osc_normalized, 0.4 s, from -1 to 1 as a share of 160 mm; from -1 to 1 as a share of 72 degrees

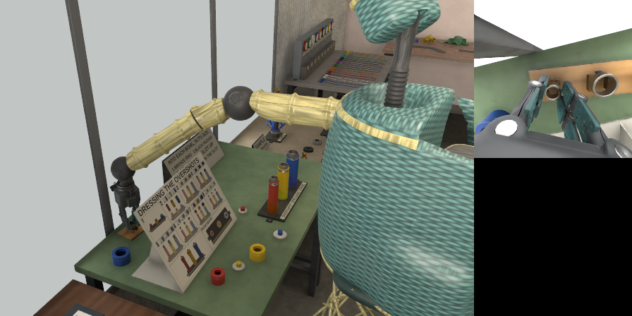R 901 160 51, 0 -1 -100, -31 -95 1, 27. Base. Camera -237 1031 1064, 52 -71 -47, -81 -59 0

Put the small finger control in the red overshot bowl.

[0.013, -0.293, 0.327, 0.000, 0.000, 0.000, 0.61, 0.000, 0.000, 0.000]
